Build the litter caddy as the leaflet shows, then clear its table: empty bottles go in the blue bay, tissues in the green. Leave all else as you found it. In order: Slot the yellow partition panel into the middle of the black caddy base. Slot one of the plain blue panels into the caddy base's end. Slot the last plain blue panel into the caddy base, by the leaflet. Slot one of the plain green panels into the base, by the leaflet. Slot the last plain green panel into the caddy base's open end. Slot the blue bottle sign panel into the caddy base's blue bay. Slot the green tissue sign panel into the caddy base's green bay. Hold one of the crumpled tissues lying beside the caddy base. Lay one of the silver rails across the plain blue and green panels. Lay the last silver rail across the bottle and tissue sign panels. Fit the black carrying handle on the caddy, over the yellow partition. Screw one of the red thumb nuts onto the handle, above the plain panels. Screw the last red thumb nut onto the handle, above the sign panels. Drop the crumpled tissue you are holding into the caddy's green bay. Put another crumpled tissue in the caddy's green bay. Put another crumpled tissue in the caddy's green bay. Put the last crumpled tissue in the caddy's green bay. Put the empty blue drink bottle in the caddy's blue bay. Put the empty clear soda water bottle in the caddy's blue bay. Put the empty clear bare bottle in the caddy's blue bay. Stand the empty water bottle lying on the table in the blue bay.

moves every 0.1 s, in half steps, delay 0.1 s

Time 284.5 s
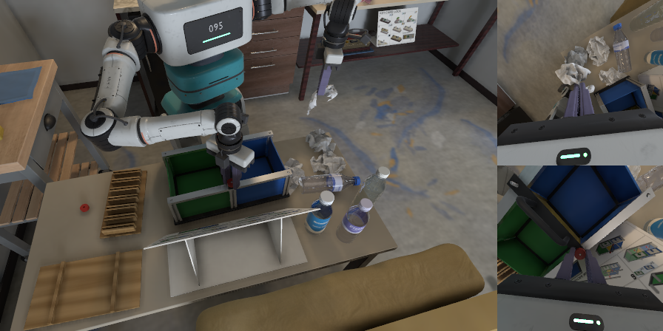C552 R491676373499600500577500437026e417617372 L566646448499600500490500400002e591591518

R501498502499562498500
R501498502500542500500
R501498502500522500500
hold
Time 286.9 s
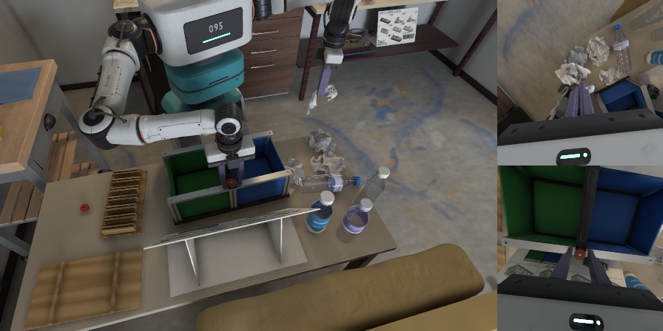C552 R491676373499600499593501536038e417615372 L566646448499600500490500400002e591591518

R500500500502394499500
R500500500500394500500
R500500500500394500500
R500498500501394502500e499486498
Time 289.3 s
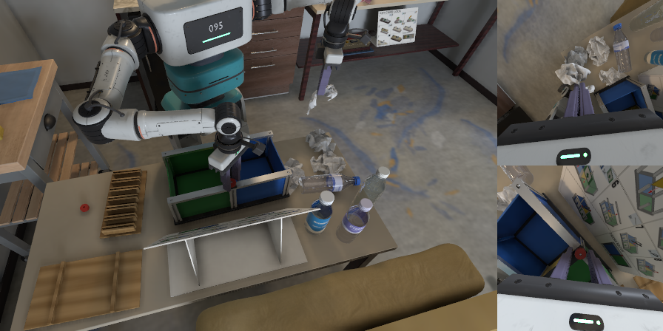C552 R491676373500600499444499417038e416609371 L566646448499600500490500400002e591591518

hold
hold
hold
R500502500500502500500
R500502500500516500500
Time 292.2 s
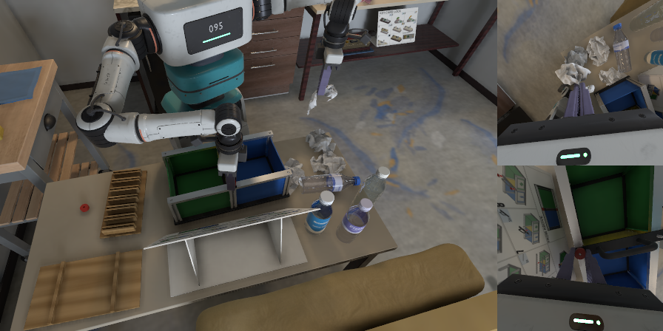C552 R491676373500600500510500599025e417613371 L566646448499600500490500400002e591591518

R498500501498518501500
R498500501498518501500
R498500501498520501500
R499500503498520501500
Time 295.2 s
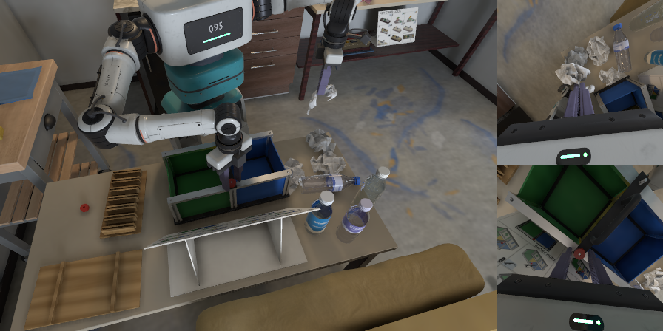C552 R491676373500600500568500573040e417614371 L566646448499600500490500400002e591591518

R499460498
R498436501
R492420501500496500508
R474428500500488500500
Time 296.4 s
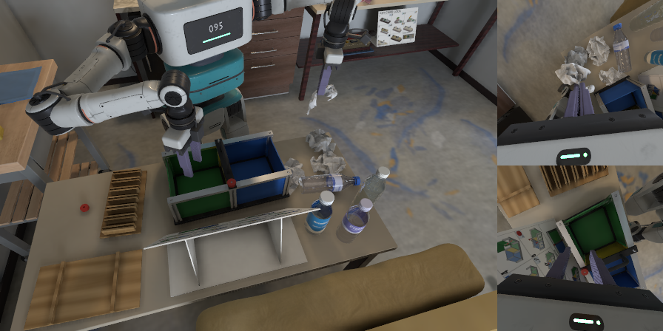C552 R462656373500600499528501596048e391606374 L566646448499600500490499400002e591591518

R421500502500464500500
R421498502501464502500
R420500501501462502500
R420500501501462502500
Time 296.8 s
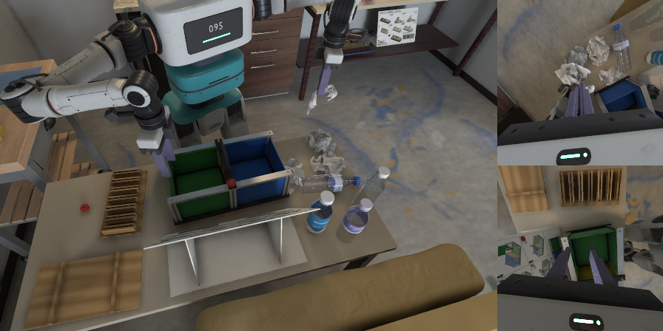C552 R445656373500600500501500600048e374604383 L566646448499600500490499400002e591591518

R423500502501464502500
R423500502501464502500
R421500502500464500500
R420500501500464500500
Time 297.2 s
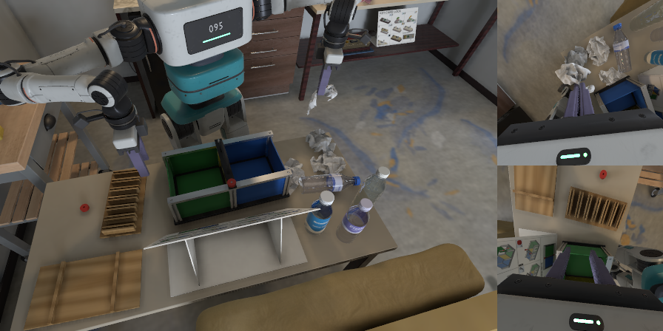C552 R427656373500600500473500596048e359601395 L566646448499600500490500400002e591591518

R420500501501462502500
R421500502501462502500
R421500502501462502500e461490572
R420500501500462500500e470498569
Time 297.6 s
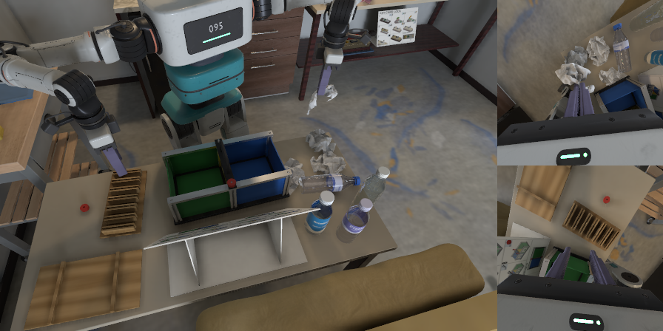C552 R409656374500600500447500585048e347597412 L566646448499600500490500400002e591591518

R420500501500464500500e474494569
R420500501501464502500e477494566
R421500502501462502500
R421500502501462502500
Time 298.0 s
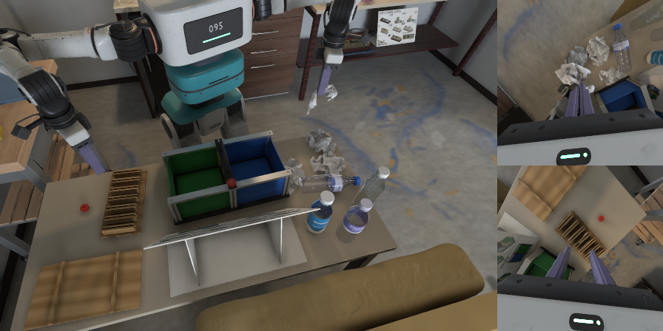C552 R392656374501600500425501567048e341596427 L566646448499600500490499400002e591591518

R420500501501464502500
R420502501500464500500
R422506500500462500500
R429520501498466501500
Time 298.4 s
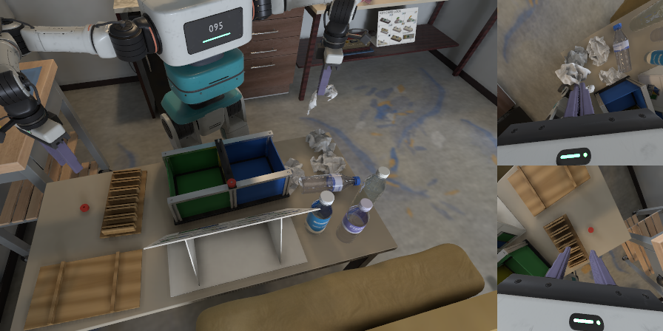C552 R376656374501600500412501547048e339595439 L566646448499600500490500400002e591591518

R437542500499470503500e498506527
R457570500501480502500e498512516
R476592499500488500500e500510500
R489600500e501508491
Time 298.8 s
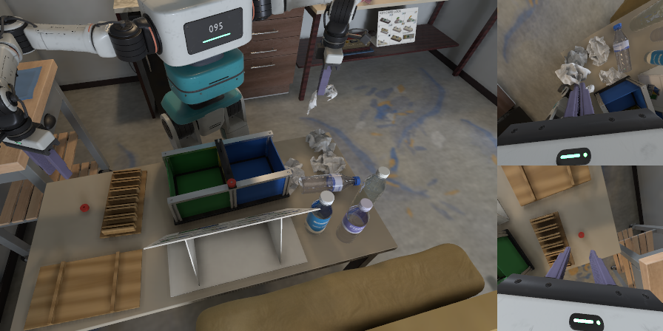C552 R362668374501600500403501526048e338596445 L566646448499600500490499400002e591591518

R498602501e501508482
R500596500e502510478
R500584500e501510480
R500562500
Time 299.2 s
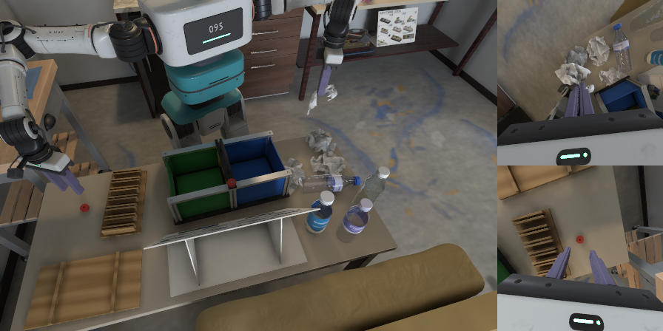C552 R362690374501600500403500524048e338598442 L566646448499600500490500400002e591591518

R500538500
R500518500
hold
hold
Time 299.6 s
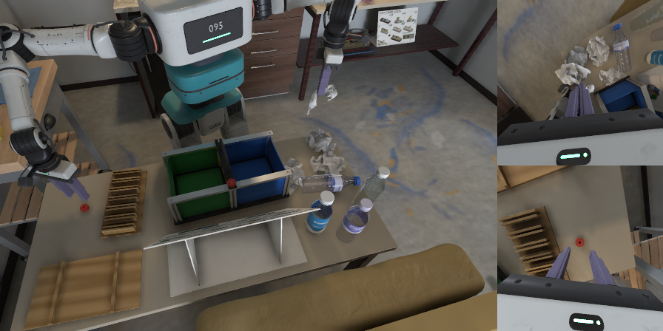C552 R362697374500600500403500524048e339599439 L566646448499600500490500400002e591591518

hold
hold
R501512493501498502500
R501526487
R500536485500496500500
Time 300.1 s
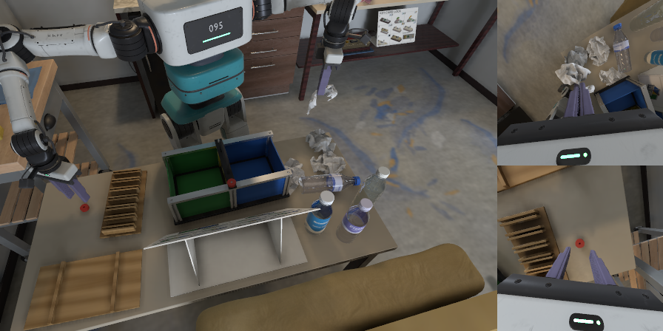C552 R362699373500600500403500523048e339599437 L566646448499600500490499400002e591591518

R499540487
R499538492e505510474
R500534496e503510481
R499528498e502508484
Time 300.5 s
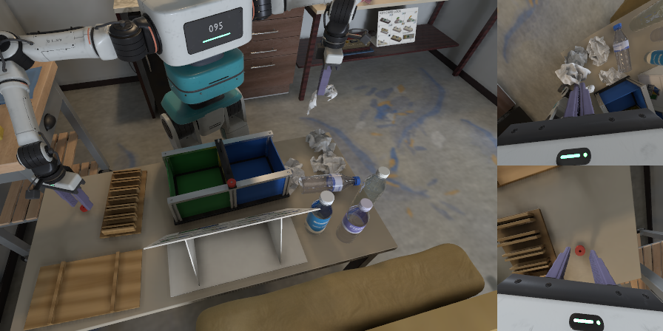C552 R362708371500600500402500522048e340600431 L566646448499600500490500400002e591591518

R500522500501500502460e501502487
R501514502501500502460e501500491
R500508500500500500460e500500496
R499504498498500501460e500500500
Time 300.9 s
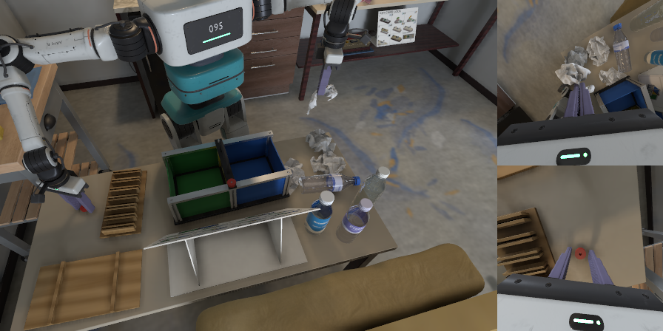C552 R362712371499600500402499522031e341601428 L566646448499600500490500400002e591591518

R500502500500500500490e498500501
R500502500500498500490e498500501
R500502500500498500490
hold
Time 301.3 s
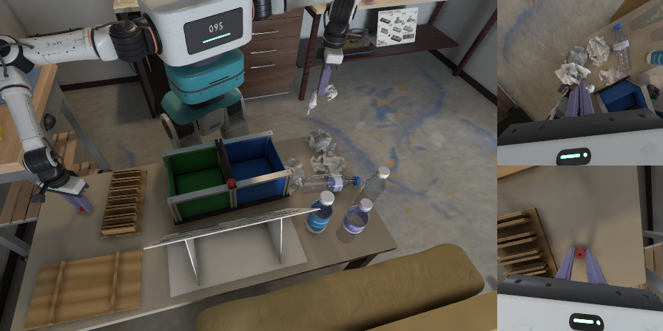C552 R362712370499600500402499521026e341601428 L566646448499600500490500400002e591591518

hold
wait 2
R498482501
R500460500
R500434500
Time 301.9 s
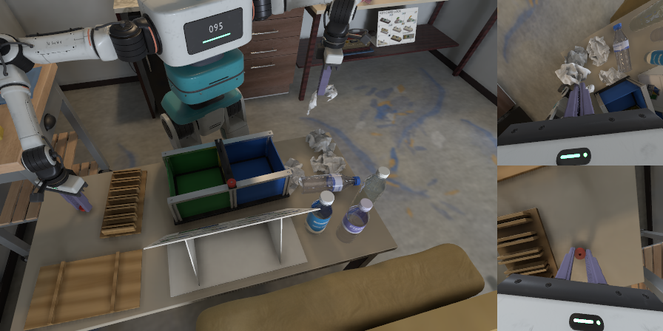C552 R362709370499600500402499521026e340601429 L566646448499600500490500400002e591591518

R500414500e493494540
R501400502e493496542 Le500498500
R503394501e495492535 Le500500500
R503392501e498490522
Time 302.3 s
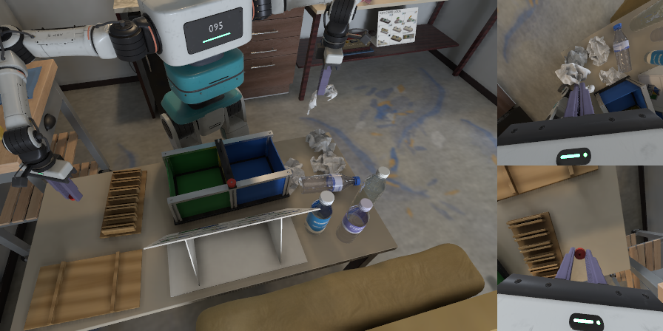C552 R362690370499600499402499521026e339599437 L566646448499600500490500400002e591591518

R503392501e499494518
R507394501502498499500
R516398502502492499500
R537416506502482499500
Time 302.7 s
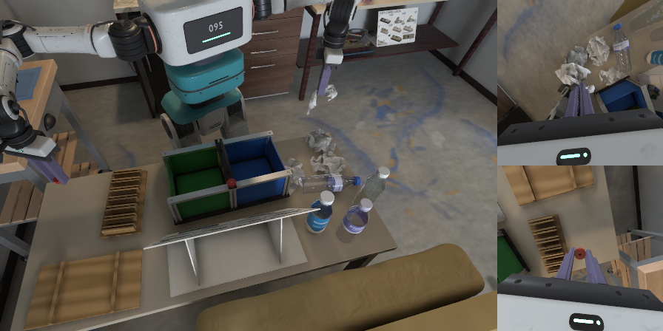C552 R363666371499600500402499520026e338597442 L566646448499600500490500400002e591591518

R558438510500474500500
R573464513500468500500e503506475
R580486515502464499500e502512469
R581496514502462499500
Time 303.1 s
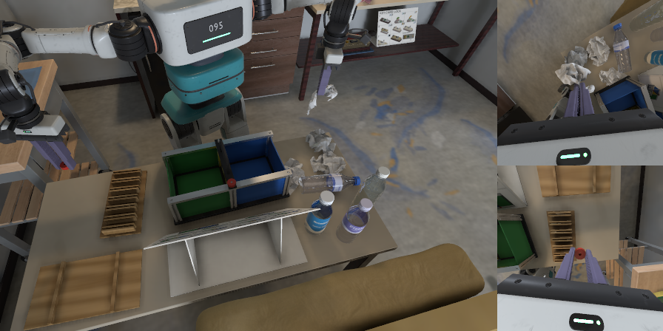C552 R376654373499600499400499499026e339597439 L566646448499600500490500400002e591591518

R581500514502462499500
R580502515502464499500
R580502515501464497500
R581500514499462498500
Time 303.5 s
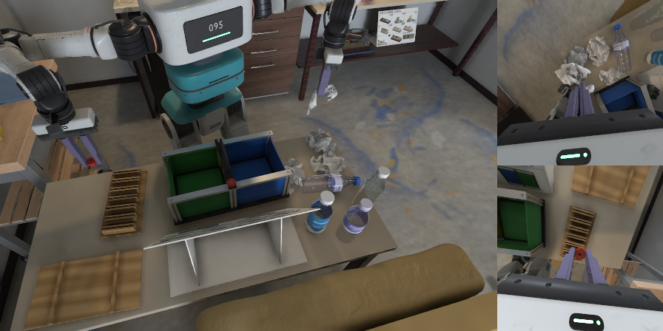C552 R394654377499600500404499471026e340597429 L566646448499600500490500400002e591590518

R581500514499462498500
R580500515502464499500e525512434
R580500515502464499500
R580500515500462500500
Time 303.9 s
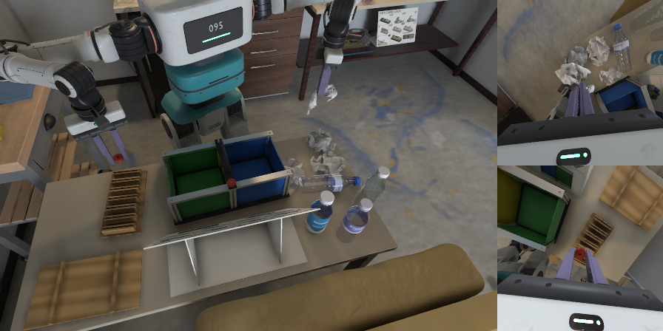C552 R412654380499600500416499445026e345598416 L566647448499600500490500400002e591591518

R580500515499462498500
R580500517501464497500
R579502519502464499500
R576502523500464500500
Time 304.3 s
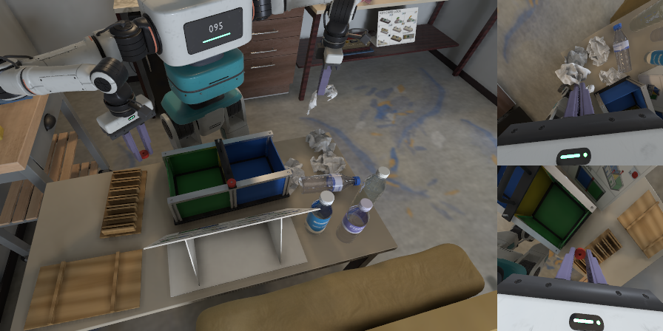C552 R429654384499600500436500424026e355600399 L566646448499600500490500400002e591591518

R573500526500462500500
R571500531501462497500e566502445
R568500535501464497500e571498451
R566500540500464500500
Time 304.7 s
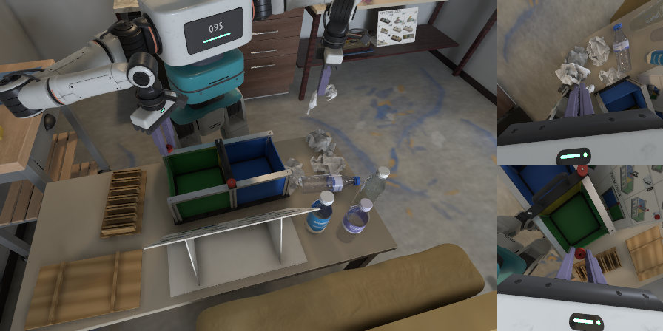C552 R445655390499600500460500408026e371602385 L566646448499600500490500400002e591591518

R564500545500462500500
R564500549502462499500
R561500553502464499500
R560500555502464499500
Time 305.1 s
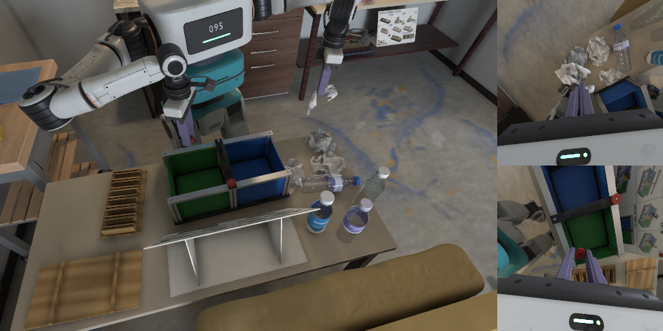C552 R460655400499600500488500401026e389602375 L566646448499600500490500400002e591591518

R560500555501464497500
R557500554501464497500e590492489
R554502553502464499500
R546510544502472499500
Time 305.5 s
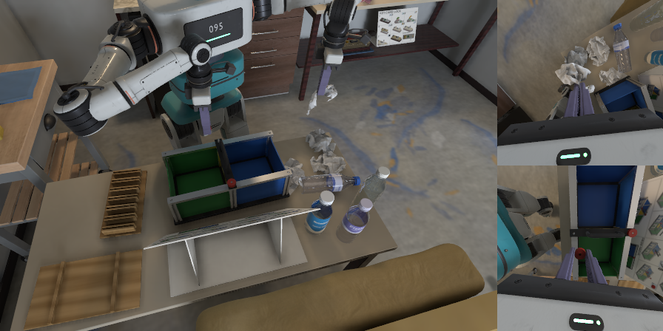C552 R472655413499600500516500401026e410602371 L566646448499600500490500400002e591591518

R535520531500480500500
R518528517499488498500
R504528505
R500518500
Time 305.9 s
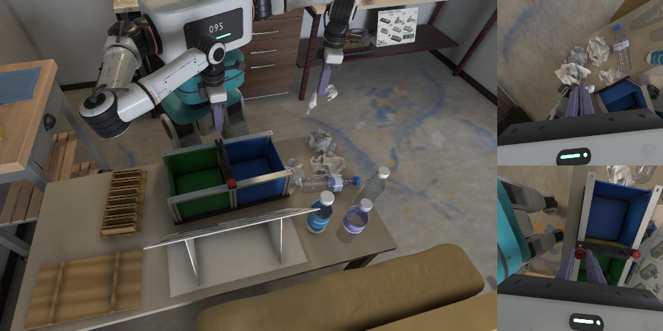C552 R479659419499600500529500404026e423604371 L566646448499600500490500400002e591591518

R500506500
hold
hold
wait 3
R499516498
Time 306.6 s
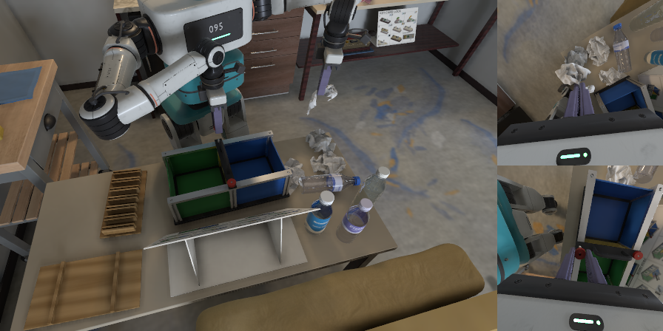C552 R478661419500600500529500404026e422605371 L566646448499600500490500400002e591591518

R497534499
R497538499
R500532500
R500528500
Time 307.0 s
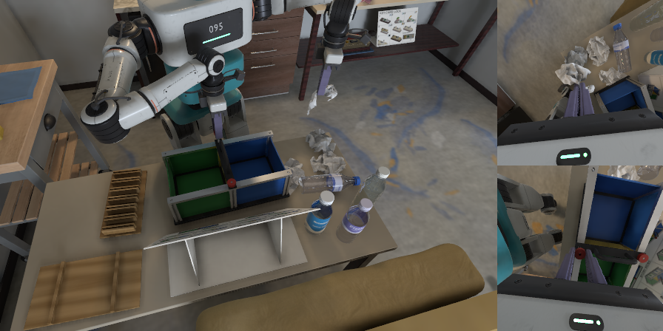C552 R478667418500600500529500404026e421609371 L566646448499600500490500400002e591591518

R498524501
R500514500
hold
R500500500
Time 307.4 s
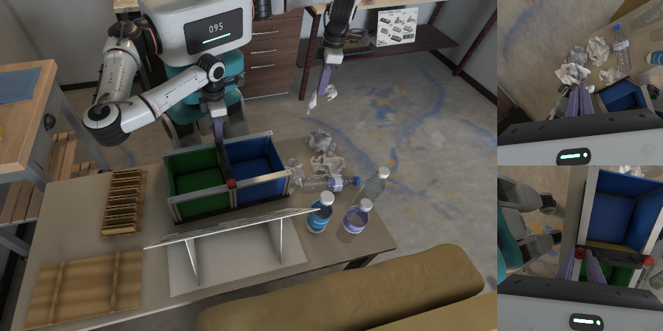C552 R478671419500600500529500404026e421612371 L566646448499600500490500400002e591591518

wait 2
R500504500
R500508500
R500508500
R500508500
